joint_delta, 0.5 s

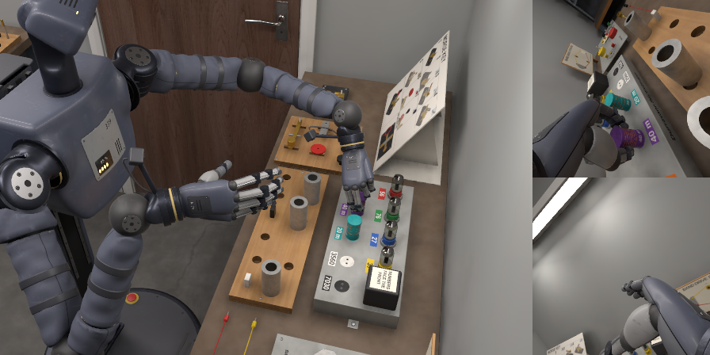R joints 38 30 -10 136 -138 61 -90, 499 -91 385, 33 93 -14, 92 -28 29, 96, tips 15 -12 123, 21 106 124, 4 106 125, -13 107 122, -28 104 102. L joints 64 46 -62 74 95 -58 -68, 654 255 40, 32 6 -94, -20 98 0, 26, tips 16 -24 125, 24 -65 126, 7 -64 126, -10 -43 56, -22 -41 51. Torso joints 709. Base. Camera 790 -815 1072, -25 70 -67, 94 34 0

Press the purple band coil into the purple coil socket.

R498500501501500499500500 L513504503509497486514529t500514499i499480499m500481499r500502506l500501503 B500500500
